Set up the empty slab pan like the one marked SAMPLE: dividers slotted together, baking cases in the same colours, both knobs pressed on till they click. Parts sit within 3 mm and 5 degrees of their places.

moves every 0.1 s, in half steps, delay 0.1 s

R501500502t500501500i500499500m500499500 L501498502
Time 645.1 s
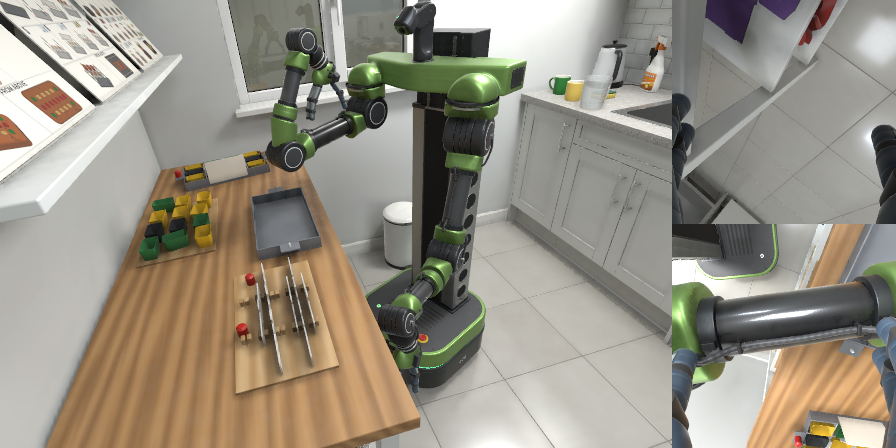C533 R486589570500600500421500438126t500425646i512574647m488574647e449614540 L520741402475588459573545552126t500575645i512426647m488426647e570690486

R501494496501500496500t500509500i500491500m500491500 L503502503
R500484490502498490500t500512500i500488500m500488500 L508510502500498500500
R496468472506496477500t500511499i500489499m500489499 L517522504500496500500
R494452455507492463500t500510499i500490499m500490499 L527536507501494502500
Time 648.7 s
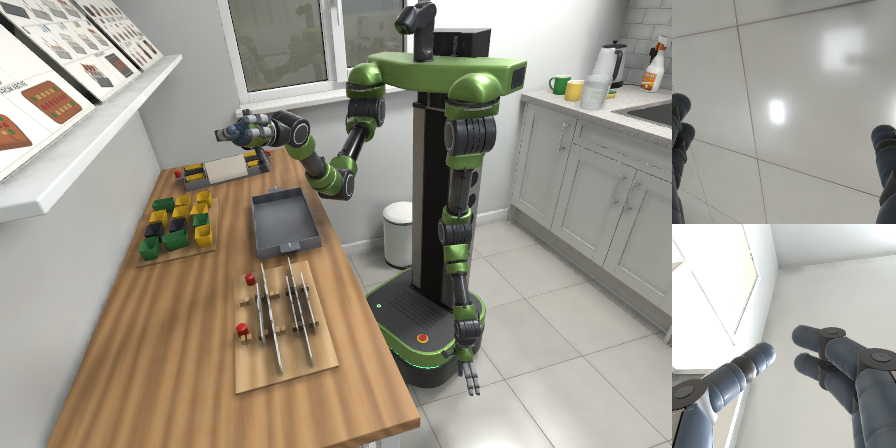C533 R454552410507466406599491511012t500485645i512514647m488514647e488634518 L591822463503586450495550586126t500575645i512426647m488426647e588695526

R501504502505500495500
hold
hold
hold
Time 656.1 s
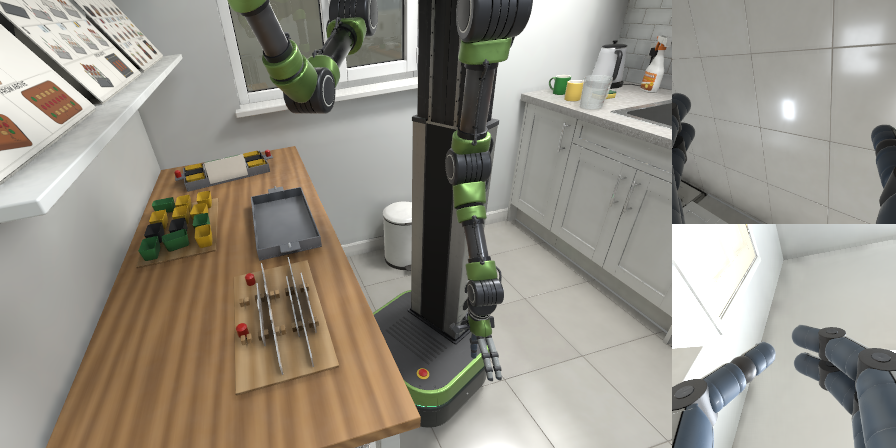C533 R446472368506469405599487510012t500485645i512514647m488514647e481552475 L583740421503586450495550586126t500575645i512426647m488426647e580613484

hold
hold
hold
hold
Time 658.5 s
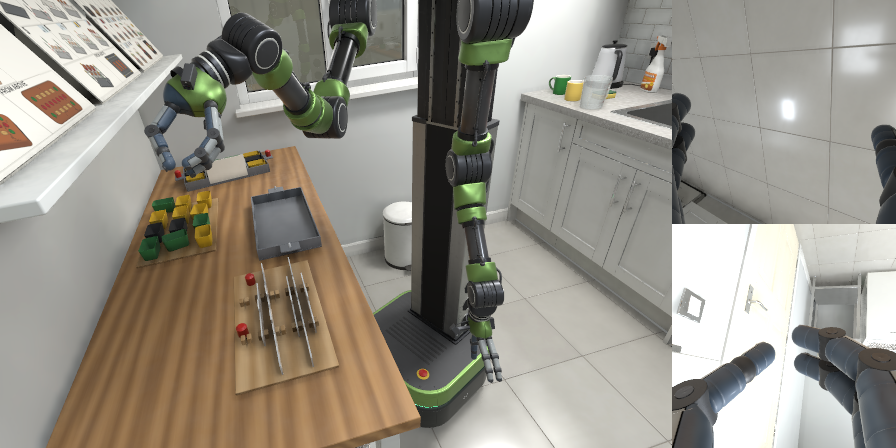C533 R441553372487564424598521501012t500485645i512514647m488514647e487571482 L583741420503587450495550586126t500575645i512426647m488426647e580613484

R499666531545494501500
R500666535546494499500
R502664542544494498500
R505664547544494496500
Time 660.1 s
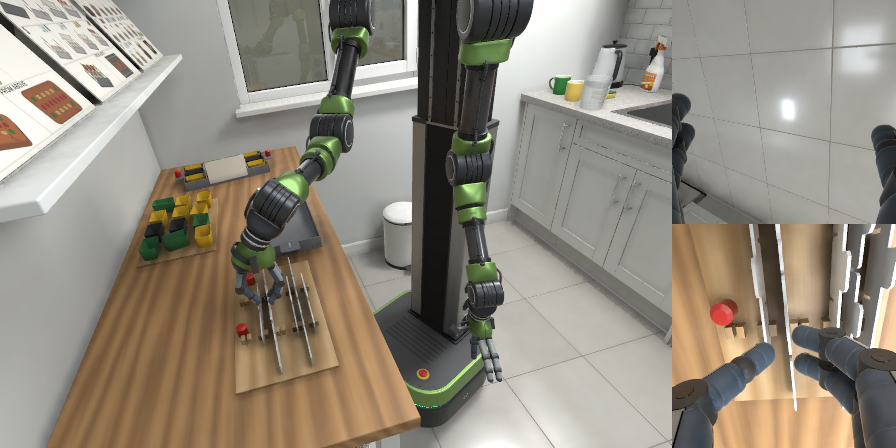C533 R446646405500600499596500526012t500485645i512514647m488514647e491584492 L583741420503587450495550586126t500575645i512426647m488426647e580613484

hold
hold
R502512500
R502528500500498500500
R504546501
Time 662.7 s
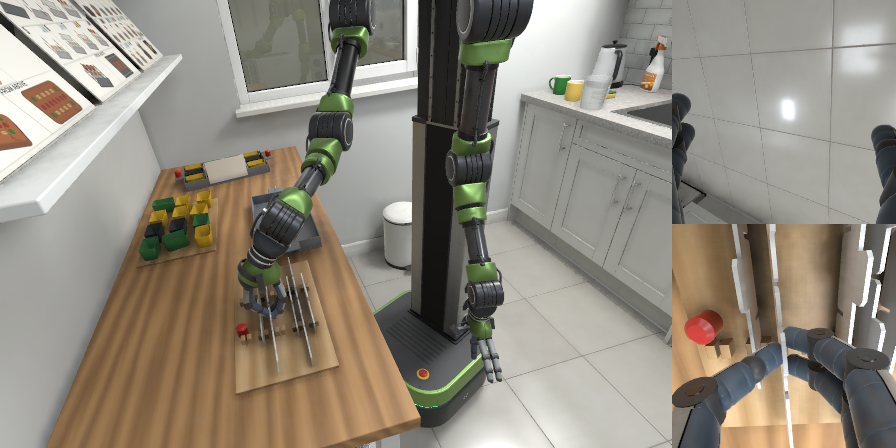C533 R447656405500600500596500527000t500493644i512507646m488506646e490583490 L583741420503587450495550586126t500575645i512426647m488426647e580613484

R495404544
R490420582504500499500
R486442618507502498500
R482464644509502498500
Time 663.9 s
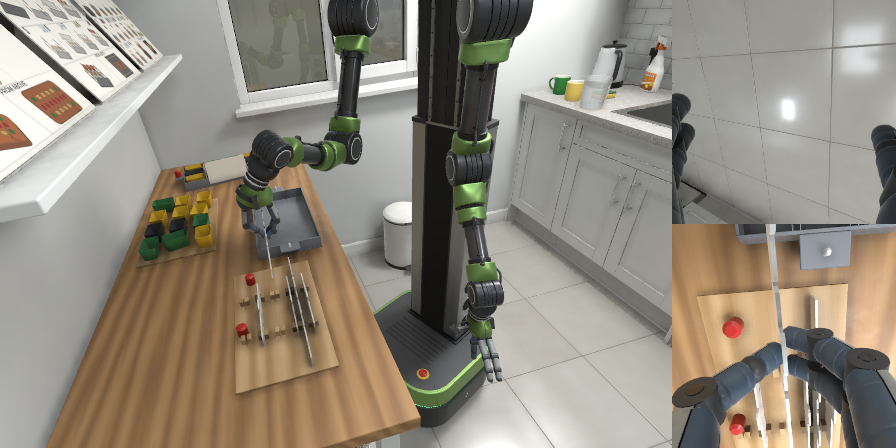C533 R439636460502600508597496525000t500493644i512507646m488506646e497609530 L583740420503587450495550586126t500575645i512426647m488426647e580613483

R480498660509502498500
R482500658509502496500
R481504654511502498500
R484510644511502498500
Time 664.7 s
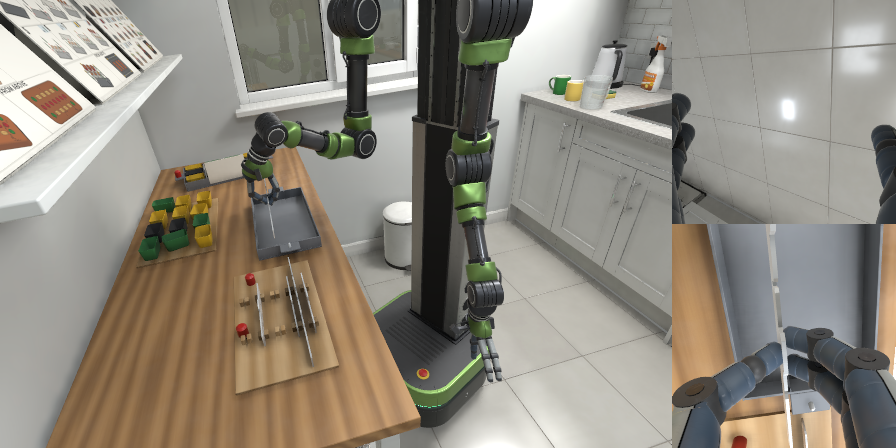C533 R433639511505598517597491523000t500493644i512507646m488506646e511614556 L583740421503587450495550586126t500575645i512426647m488426647e580613483

R499520520
hold
R501502502502500500500
hold
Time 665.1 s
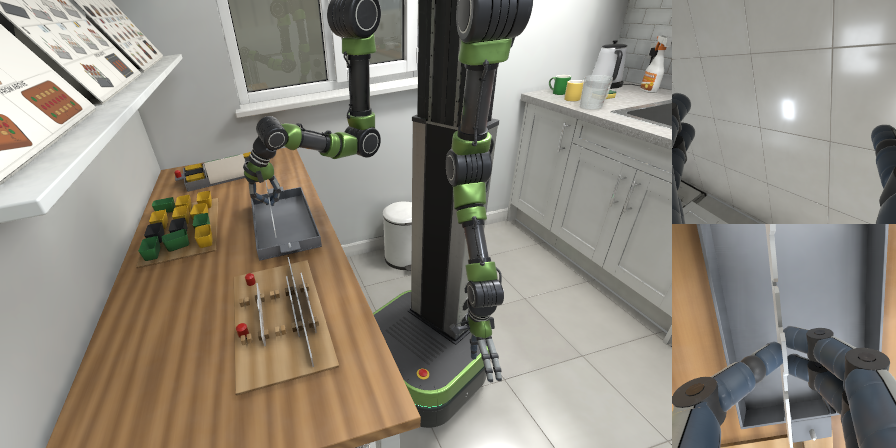C533 R432642514505598518597491523000t500493644i512507646m488506646e512614557 L583740420503587450495550586126t500575645i512426647m488426647e580613483

hold
Ri500480489
R502498500
R502498499
hold
R502498499
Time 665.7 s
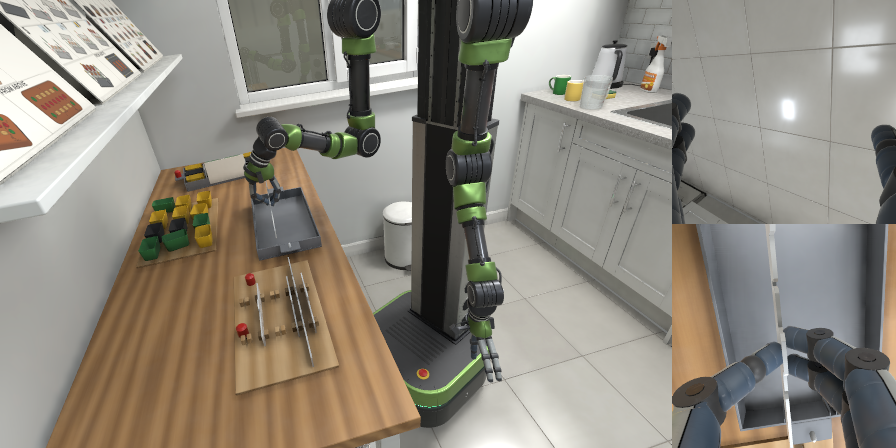C533 R433642514505598518597490522000t500493644i512507646m488506646e512614557 L583740420503587450495550586126t500575645i512426647m488426647e580613483

hold
hold
hold
R500510502500500498500
R499522506501500496500
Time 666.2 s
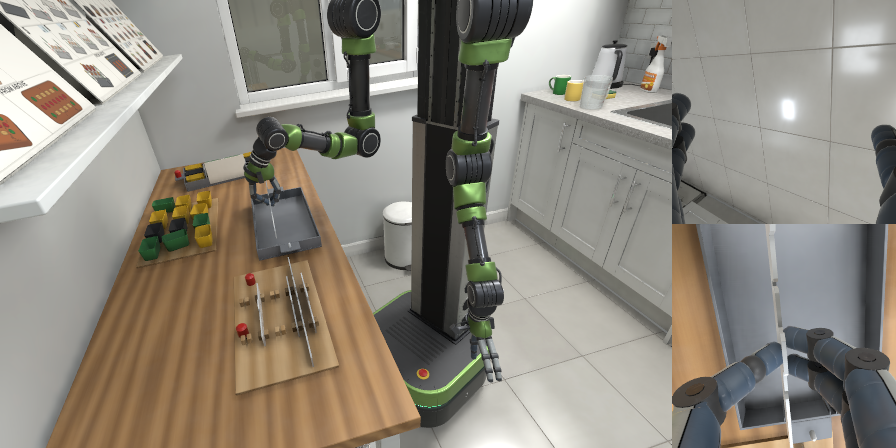C533 R433642514505598518597490522000t500493644i512507646m488506646e512614557 L583740420503587450495550586126t500575645i512426647m488426647e580613483

R499532506501498494500
R499538506
R499542504
R501544502
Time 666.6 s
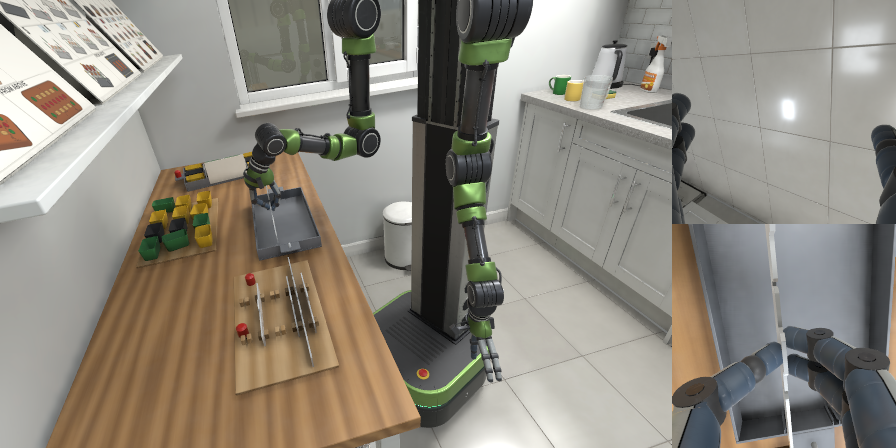C533 R432648515508598519596488523000t500493644i512507646m488506646e512614557 L583740420503587450495550586126t500575645i512426647m488426647e580613483

R501542502
R502538500t500520489
R501526496
R504516493
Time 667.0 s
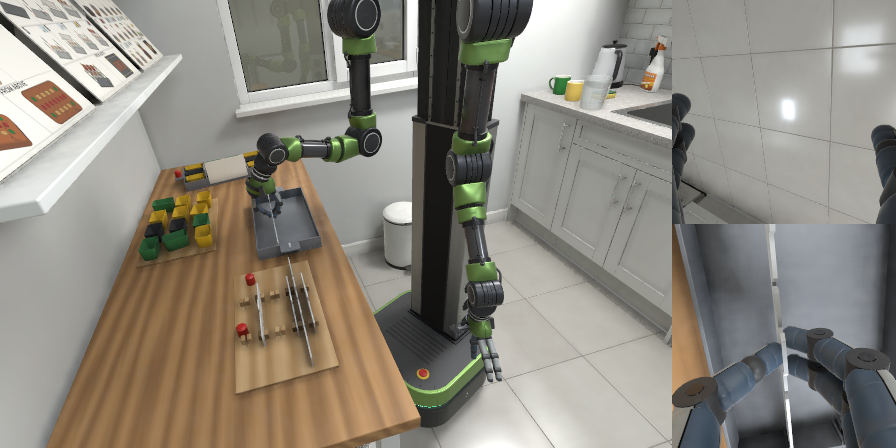C533 R432655515508598519596487523000t500493644i512506646m488506646e513614558 L583740420503587450495550586126t500575645i512426647m488426647e580613483

R503508495496500499500
R502508499494500499500
R502510500490500498500
R501512502488500497500
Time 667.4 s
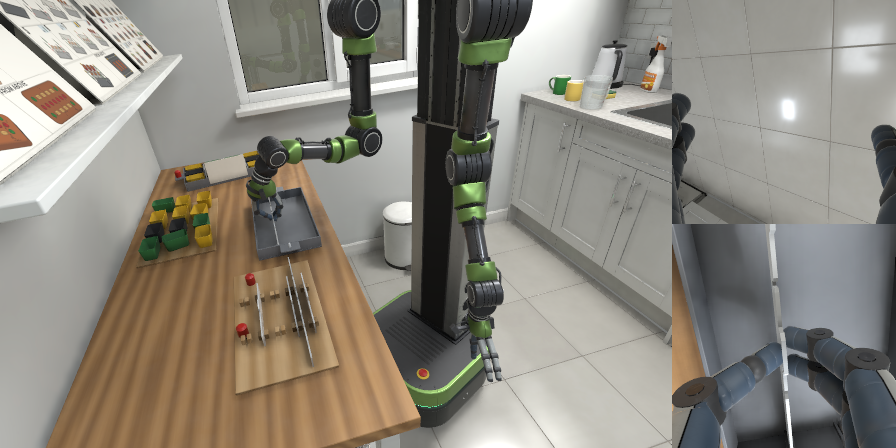C533 R432657514509598517596487523000t500493644i512507646m488506646e514614558 L583740421503586450495550586126t500575645i512426647m488426647e580613483

R501514504486500497500
R501514506486500497500
R501514506488500497500
R501510506490500498500
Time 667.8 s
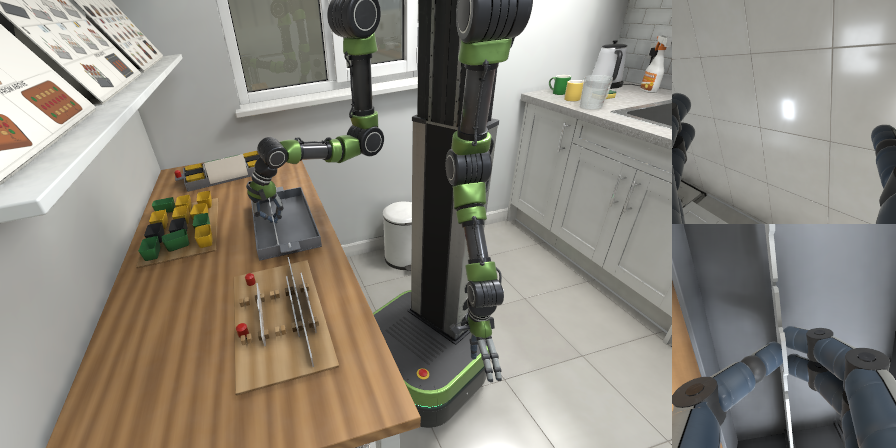C533 R432659515511599510596487524000t500493644i512506646m488506646e515614559 L583740421503587450495550586126t500575645i512426647m488426647e580613483

R501506504
hold
hold
hold
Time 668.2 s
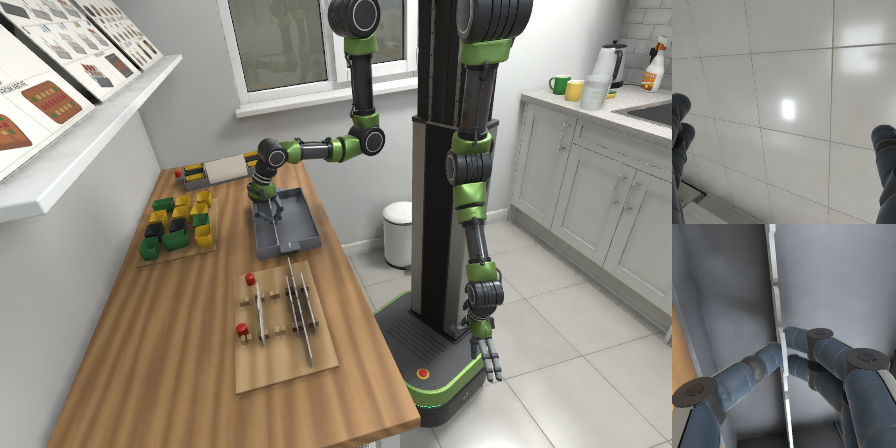C533 R432661515512599507596487525000t500493644i512506646m488506646e516614559 L583740420503587450495550586126t500575645i512426647m488426647e580613483

hold
hold
R501502502
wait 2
Rt500515493i500484492m500485493
Rt500505498i500494498m500495498
Rt500499500i500501500m500501500
Rt500498500i500502500m500502500
Rt500497500i500503500m500503500
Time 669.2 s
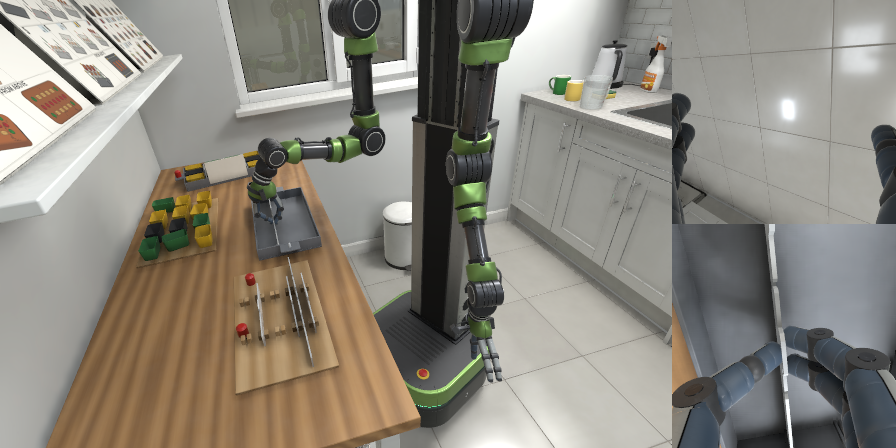C533 R432661515511599507596487525000t500491644i512508647m488508646e517614559 L583740420503587450495550586126t500575645i512426647m488426647e580613483

Rt500496500i500504500m500504500
Rt500495500i500505500m500505500
Rt500497501
Rt500498501i500503500m500503500
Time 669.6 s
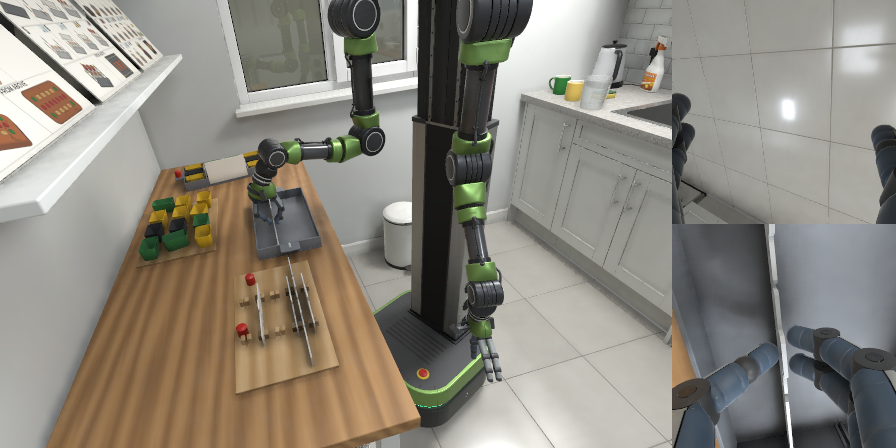C533 R432661516512599507596487525007t500487644i512512647m488511646e517614559 L583740420503587450495550586126t500575645i512426647m488426647e580613483

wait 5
R500498500
hold
hold
hold
R501482502
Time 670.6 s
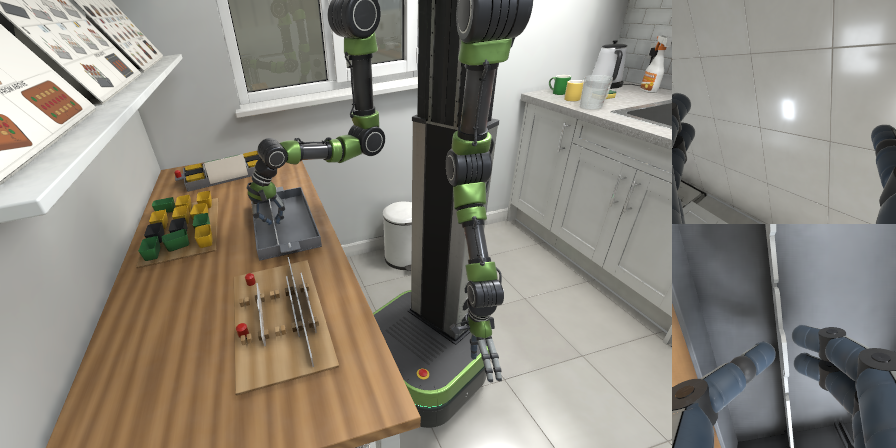C533 R432661515512599507596487525012t500485645i512514647m488514646e516614559 L583740420503587450495550586126t500575645i512426647m488426647e580613483

R503462497
R510438478
R519428449500500502500
R530436411497500503500
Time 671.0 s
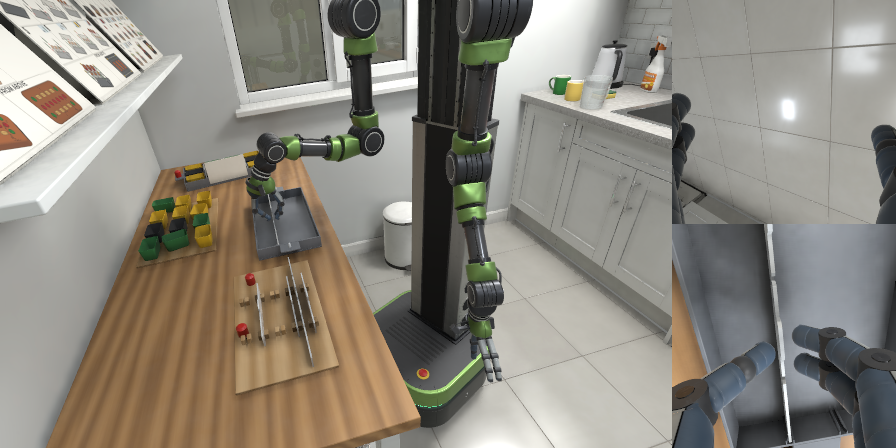C533 R432655514511599507596487525012t500485645i512515647m488514646e516614559 L583740421503587450495550586126t500575645i512426647m488426647e580613483

R538452378497500503500
R545470357497500503500
R547482349497500503500
R549488347497502505500
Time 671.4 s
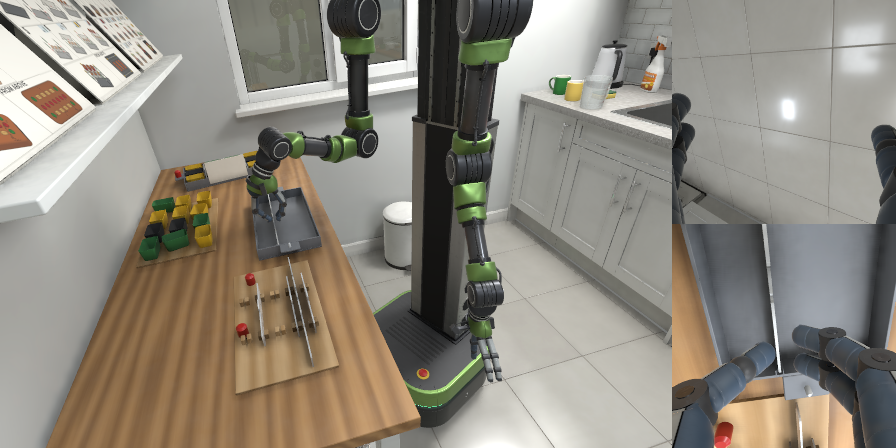C533 R439647491509599506596490525012t500485645i512515647m488514646e508614552 L583740420503587450495550586126t500575645i512426647m488426647e580613483

R549492347
R550492345495500505500
R547494347495500505500
R547494347
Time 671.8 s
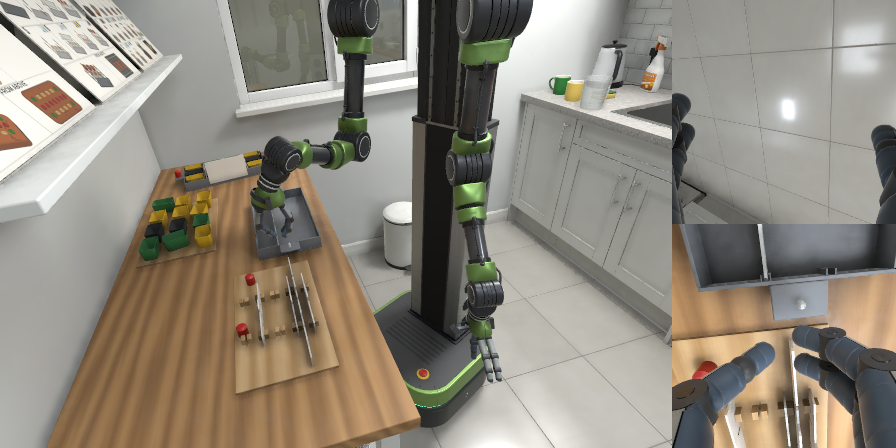C533 R446646468506600504597493524012t500485645i512515647m488514646e504613543 L583740420503587450495550586126t500575645i512426647m488426647e580613483

R547494347497500505500
R549492347
R549494349495500505500
R548496351495502505500
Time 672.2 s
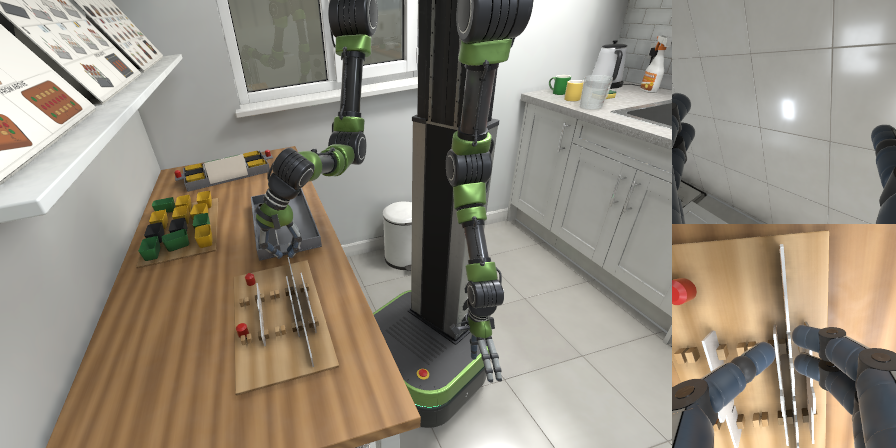C533 R454645443503600503597496525012t500485645i512515647m488514646e500608526 L583741420503587450495550586126t500575645i512426647m488426647e580613483

R547502357
R543510366495500505500
R537520381
R528530412
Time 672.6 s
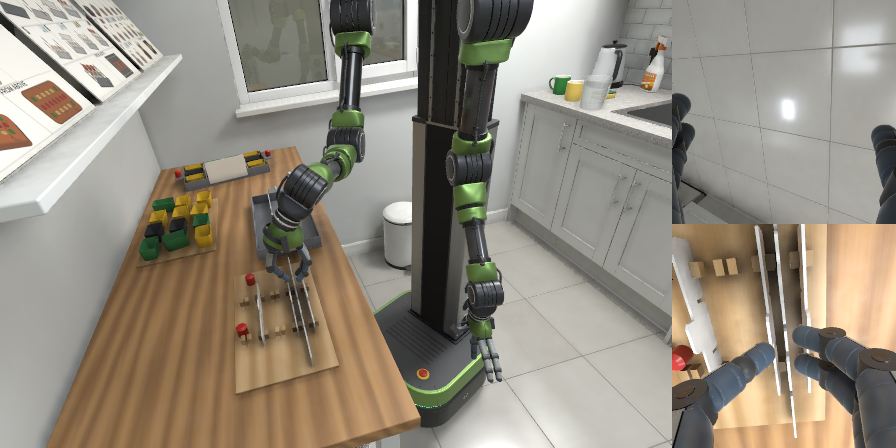C533 R461646419501600501597499524012t500485645i512515647m488514646e499599508 L583741420503587450495550586126t500575645i512426647m488426647e580613483

R518534445498500501500
R508526475
hold
hold
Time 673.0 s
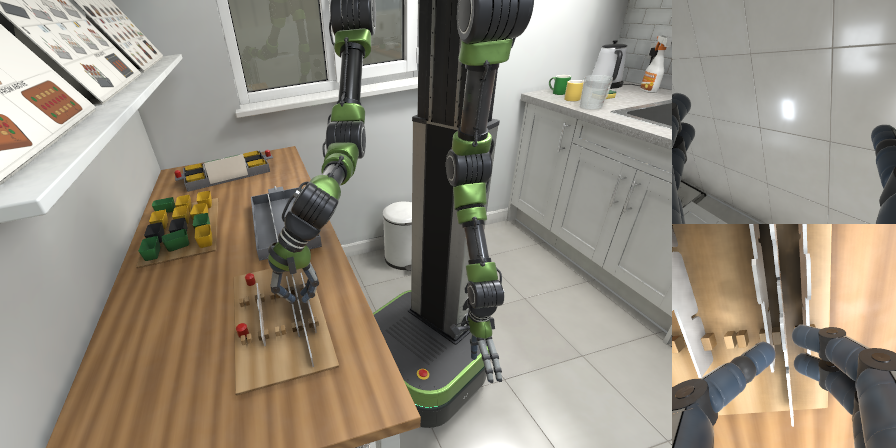C533 R464651409500600501597500524012t500485645i512515647m488514646e500592497 L583741420503587450495550586126t500575645i512426647m488426647e580613483

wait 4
R499498504
hold
hold
R499514506
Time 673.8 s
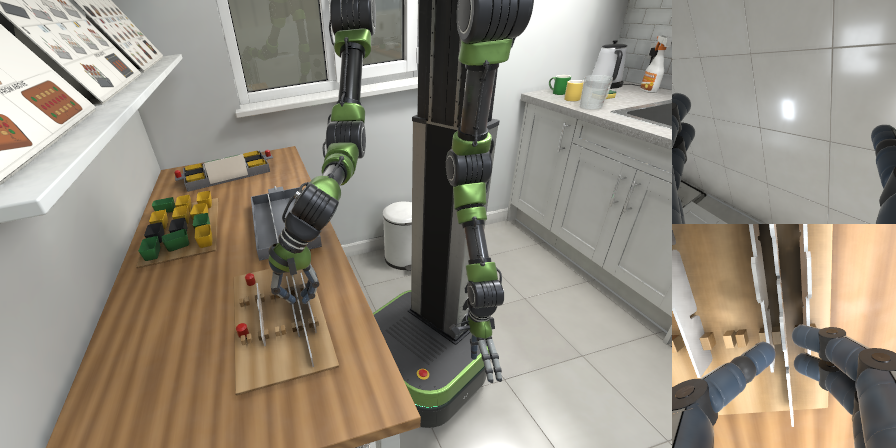C533 R464651409500600500597500524012t500485645i512515647m488514646e500592497 L583741420503587450495550586126t500575645i512426647m488426647e580613483

R499530506
R499544506
R501542504
R501530504
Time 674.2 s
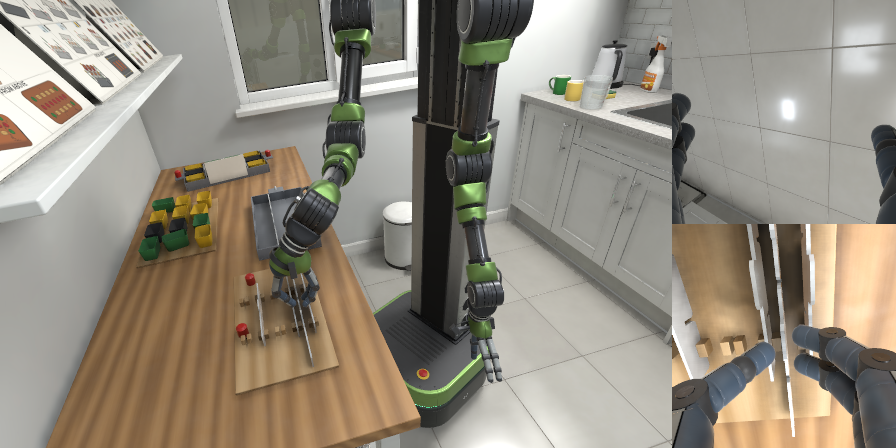C533 R464655409500600500597500524012t500485645i512515647m488514646e499592497 L583741420503587450495550586126t500575645i512426647m488426647e580613483

hold
hold
hold
Rt500504500i500496500m500496500
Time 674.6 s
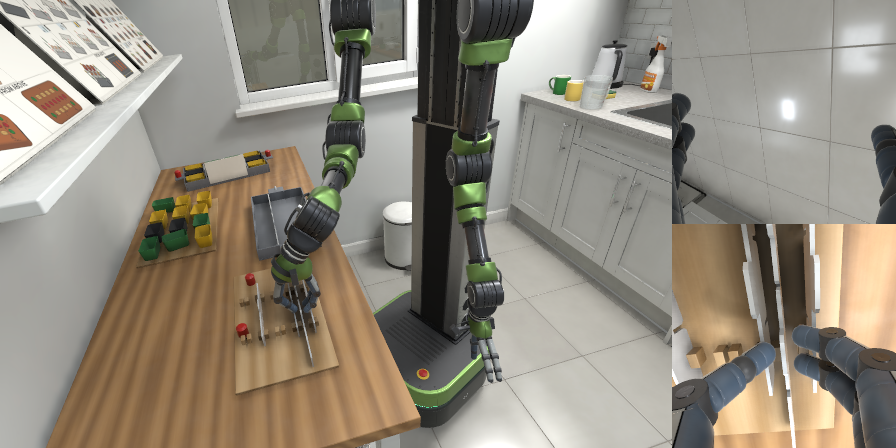C533 R464659409500600500597500524012t500485645i512515647m488514646e499592497 L583741420503587450495550586126t500575645i512426647m488426647e580613483

Rt500505500i500495500
Ri500495500m500495500
Rt500505500i500495500m500495500
Rt500505500i500495500m500495500
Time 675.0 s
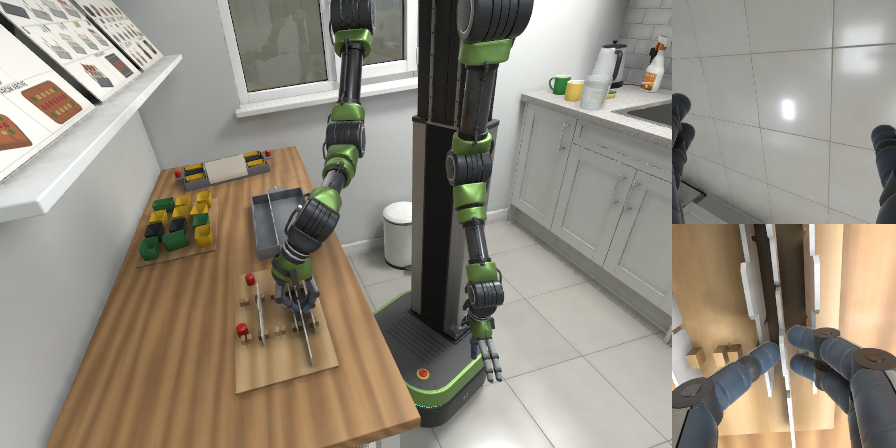C533 R464659409500600500597500524004t500489645i512510647m488511646e499592497 L583741420503587450495550586126t500575645i512426647m488426647e580613483

Rt500502500i500495500m500495500
Rt500505498i500496498m500496498
Rt500514492i500489494m500490494
Rt500523486i500483490m500484491
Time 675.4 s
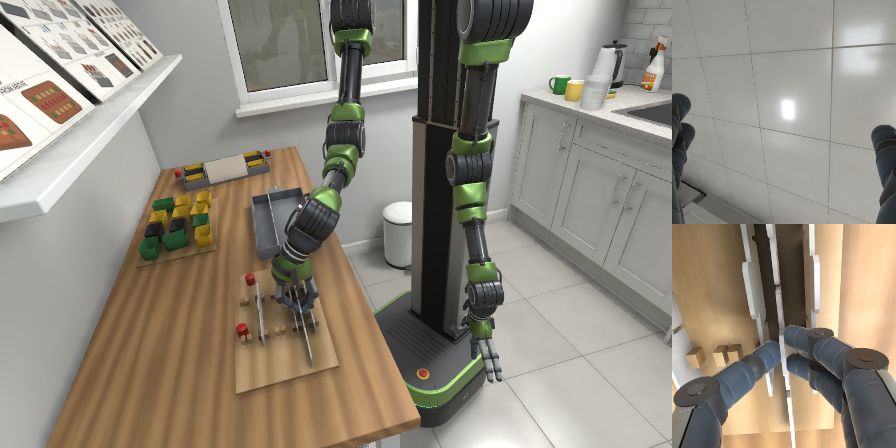C533 R464659409500600500597500524000t500491646i512507647m488507647e499592497 L583741420503587450495550586126t500575645i512426647m488426647e580613483

Rt500523486i500481490m500482491
hold
Rm500482491
R500494502
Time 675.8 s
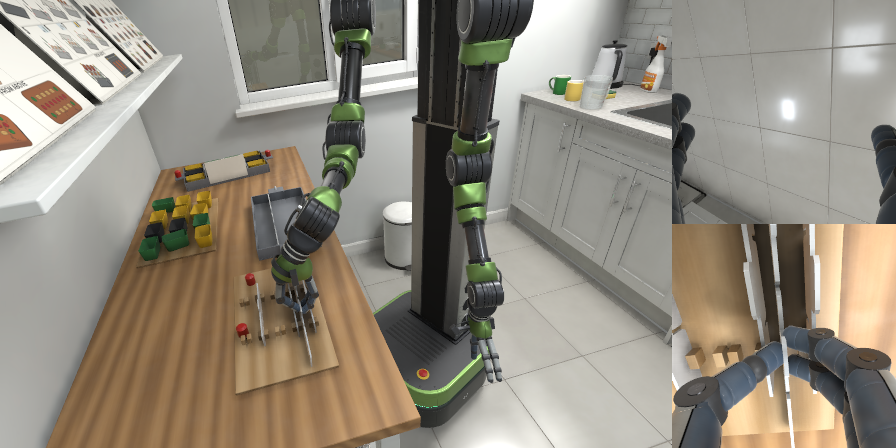C533 R464659409500600500597500524000t500493644i512507646m488507646e499592497 L583741420503587450495550586126t500575645i512426647m488426647e580613483

R500480502
R500462502
R500434502
R500414508
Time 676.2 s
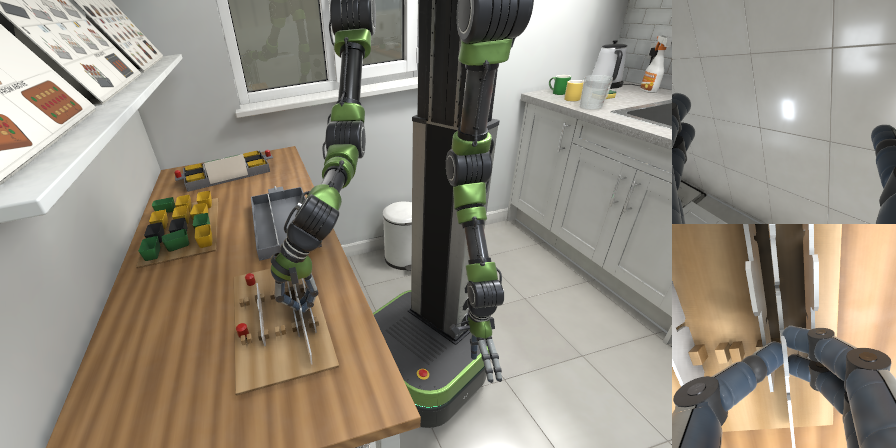C533 R464656409500600500597500524000t500493644i512507646m488507646e499592498 L583741420503587450495550586126t500575645i512426647m488426647e580613483

R496406532
R492414566504500499500
R487436606
R482456635507500498500
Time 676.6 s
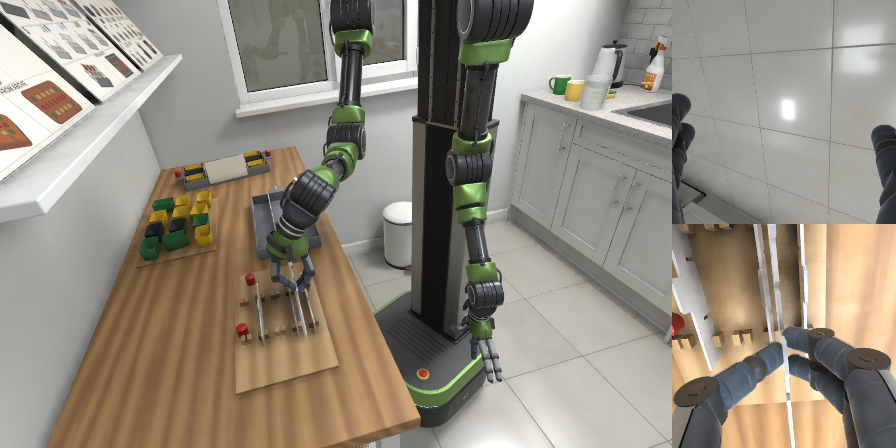C533 R463643413500600500597500524000t500493644i512507646m488507646e500595501 L583741420503587450495550586126t500575645i512426647m488426647e580613483

R479476653509500498500
R478488659509500498500
R477496661511500498500
R477498663511500498500
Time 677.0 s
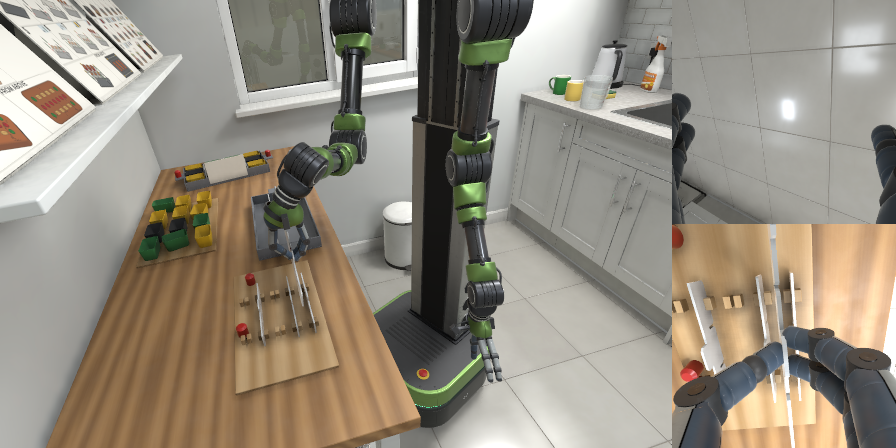C533 R459637439501600504597498524000t500493644i512507646m488507646e501607522 L583740420503587450495550586126t500575645i512426647m488426647e580613483

R477498663511502498500
R477500663509502498500
R477500661509500496500
R477500661509500496500
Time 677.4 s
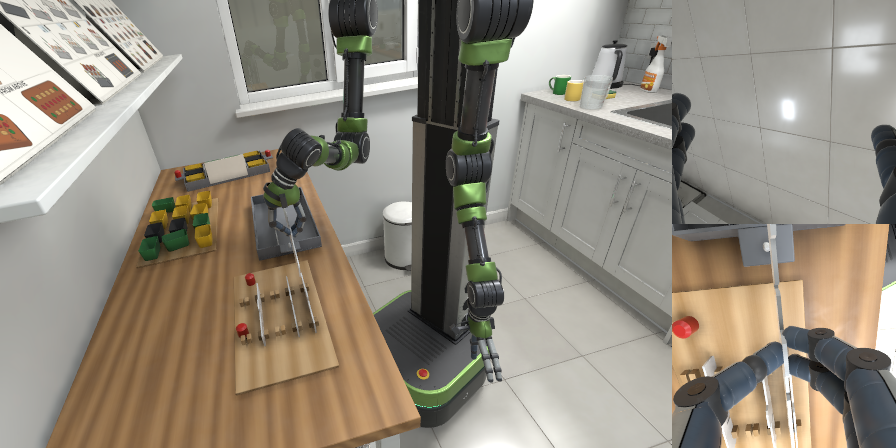C533 R456637462502600508597496524000t500493644i512507646m488507646e504611536 L583741420503587450495550586126t500575645i512426647m488426647e580613483

R478500659511500498500
R480502660511500498500
R481504656511500498500
R480508650509500498500t500521488i500480490
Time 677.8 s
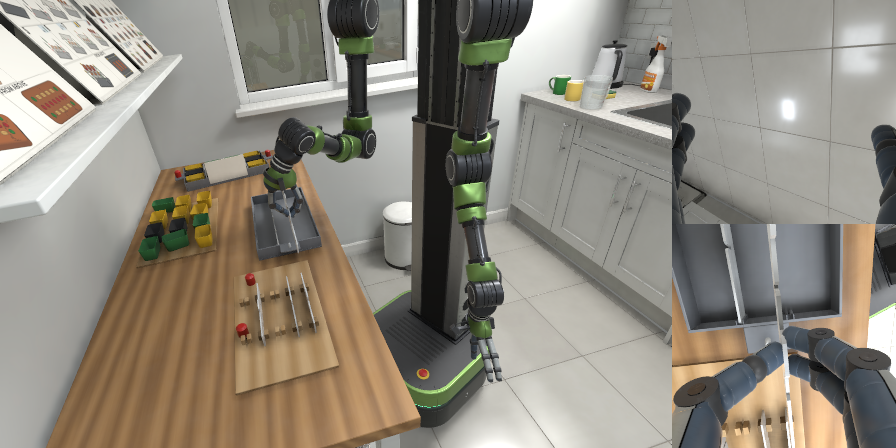C533 R452638491504599513597493523000t500493644i512507646m488507646e512614556 L583740420503587450495550586126t500575645i512426647m488426647e580613483

R481518637508500500500
R484526624506500499500
R490534592506500499500
R494534560
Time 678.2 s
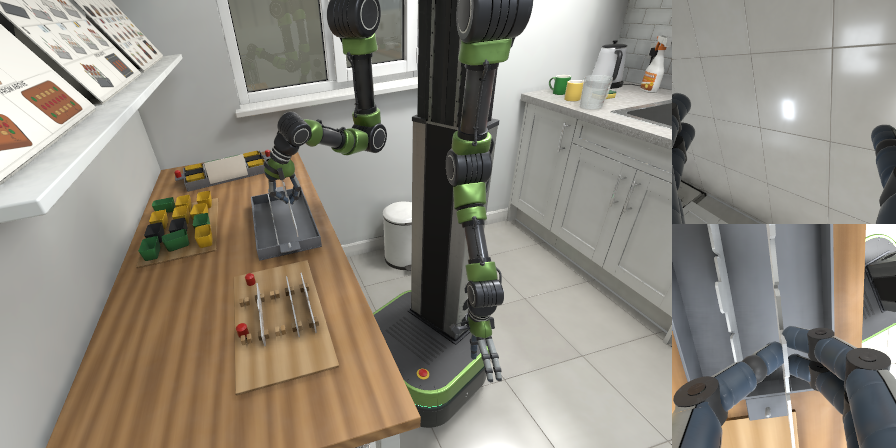C533 R449640511505599516597492523000t500493644i512507646m488507646e520614564 L583740421503587450495550586126t500575645i512426647m488426647e580613483

R497526530
hold
hold
hold
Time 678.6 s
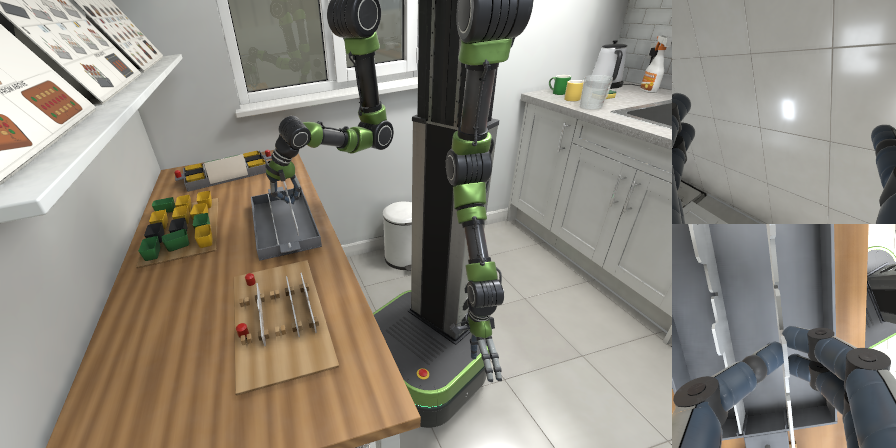C533 R448645519505598518597491523000t500493644i512507646m488507646e525613568 L583740420503587450495550586126t500575645i512426647m488426647e580613483

hold
hold
hold
R502500499
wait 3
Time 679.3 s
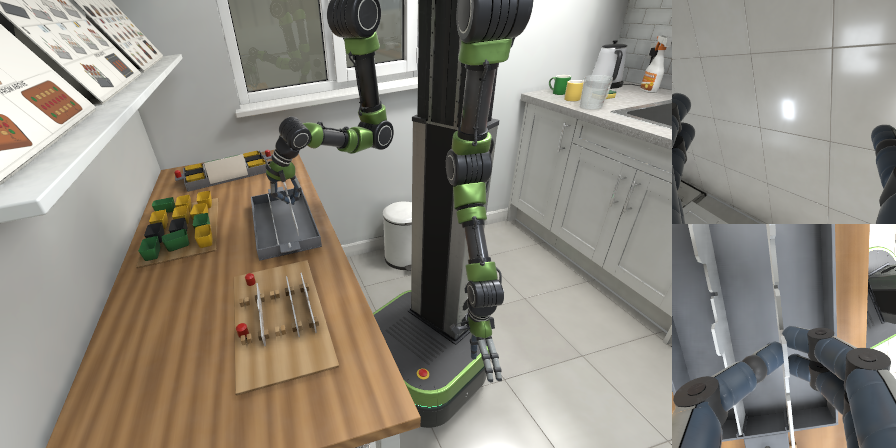C533 R448645519505598518597491523000t500493644i512507646m488507646e525613568 L583740420503587450495550586126t500575645i512426647m488426647e580613483

R500510502
R497524503500500498500
R499538504
R500544502
R501544502
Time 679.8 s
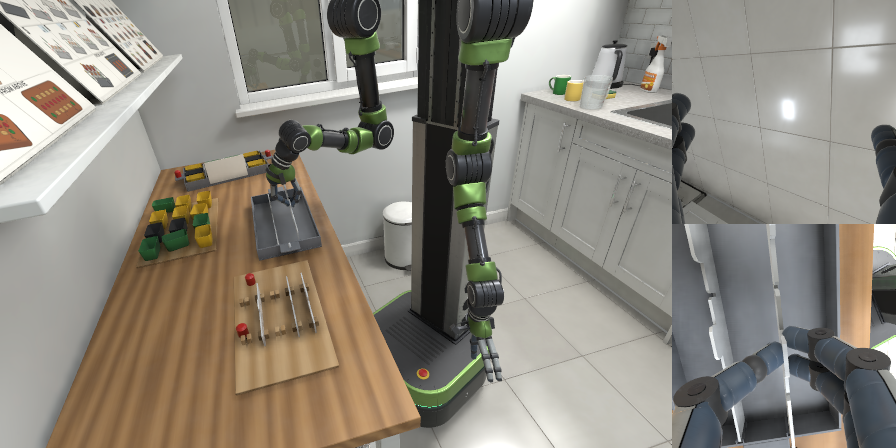C533 R448648519506598518597490523000t500493644i512507646m488507646e525613568 L583740420503587450495550586126t500575645i512426647m488426647e580613483

R502540500
R503528497
R504516493t500520489i500480489
R501510494496500499500
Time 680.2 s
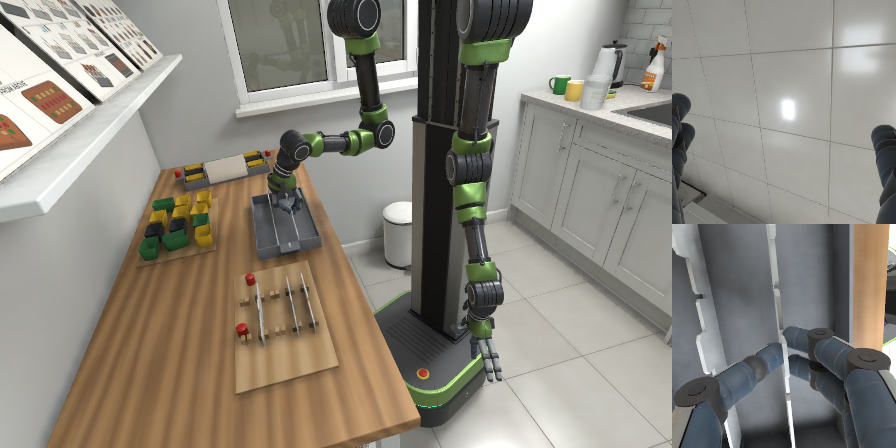C533 R448655519506598518597490523000t500493644i512507646m488507646e526613569 L583740421503587450495550586126t500575645i512426647m488426647e580613483

R500508498494500499500
R500510500490500498500
R501512502488502497500
R501514504488502497500
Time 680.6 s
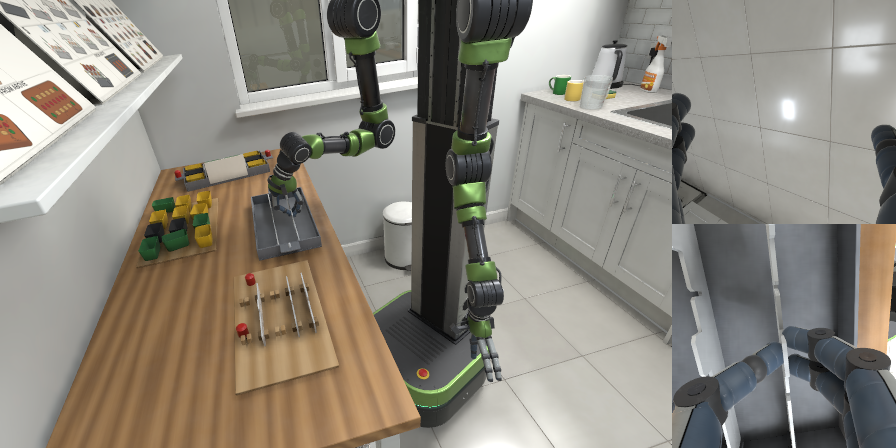C533 R448657519507599516597490523000t500493644i512507646m488507646e527612569 L583740421503586450495550586126t500575645i512426647m488426647e580613483

R501514506486500497500
R501514506488500497500
R499512506490500498500
R499506504494500501500
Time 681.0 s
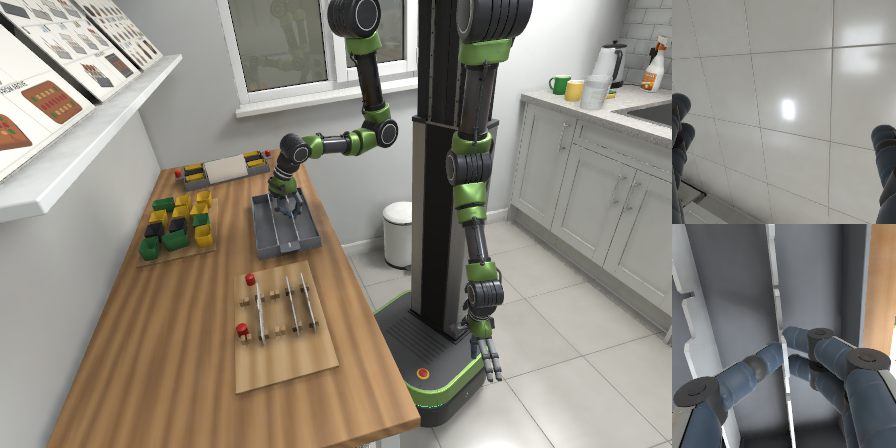C533 R448660519509599508597489524000t500493644i512507646m488507646e529612569 L583740421503587450495550586126t500575645i512426647m488426647e580613483

R500502502
hold
R501500502500500500500
hold
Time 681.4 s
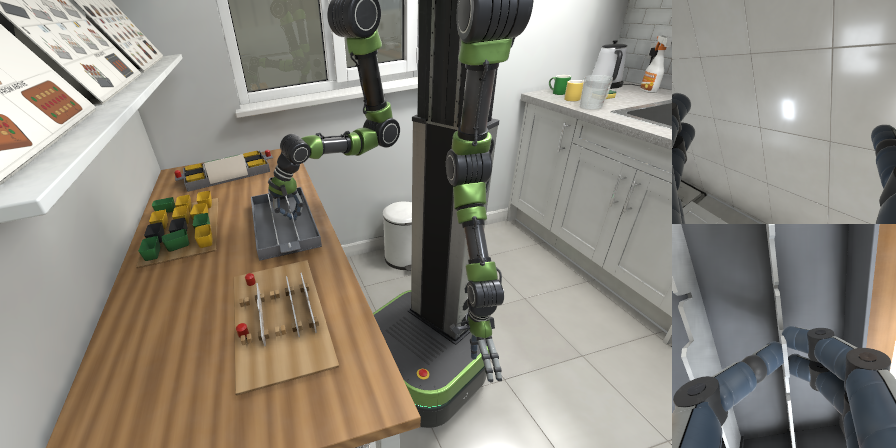C533 R447661520509599506597490524000t500493644i512507646m488507646e530612569 L583740420503587450495550586126t500575645i512426647m488426647e580613483

hold
Rt500510495i500489495m500490496
Rt500500501i500499500m500499500
Rt500499500i500502500m500501500
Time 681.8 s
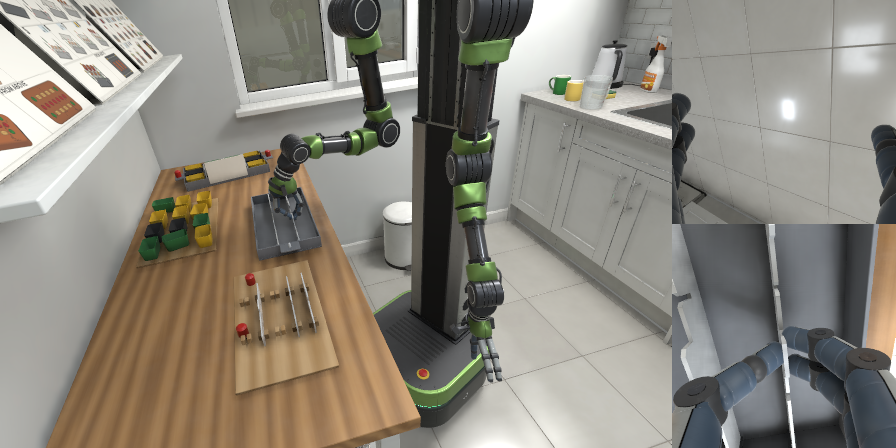C533 R447661520509599506597490524000t500493644i512507646m488507646e530612569 L583740420503587450495550586126t500575645i512426647m488426647e580613483

Rt500498500i500503500m500503500
Rt500497499i500504499m500504499
R500500500t500495500i500505500m500505500
Rt500495500
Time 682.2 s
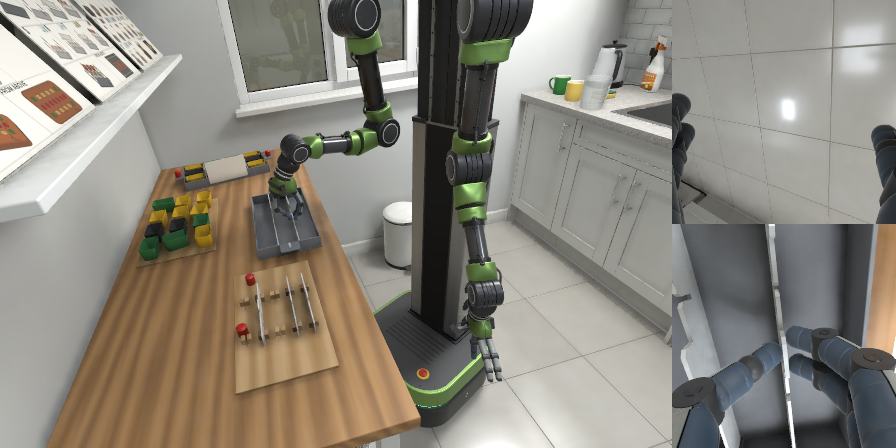C533 R447661520509599506597490524003t500490645i512510646m488510646e530612569 L583740420503587450495550586126t500575645i512426647m488426647e580613483

Rt500497501
hold
Rt500499500
Rt500499500
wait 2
R502480500
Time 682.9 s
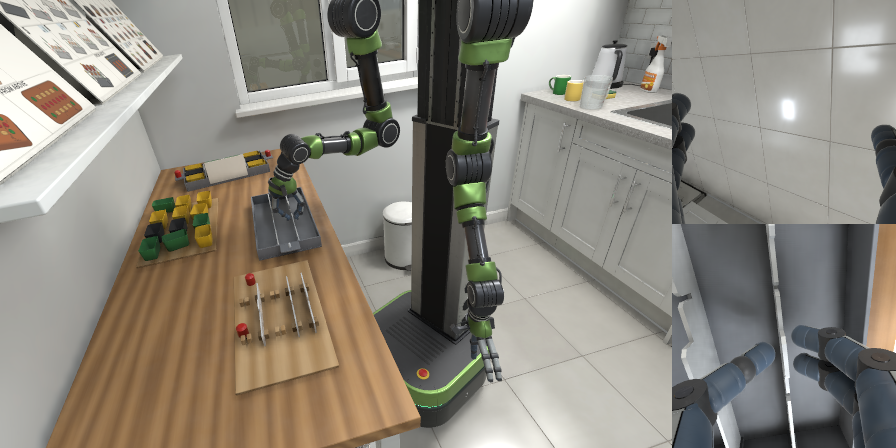C533 R447661520509599506597490524012t500485645i512514647m488514646e530612569 L583740421503587450495550586126t500575645i512426647m488426647e580613483

R502460500
R502444500
R501444502
R501460502
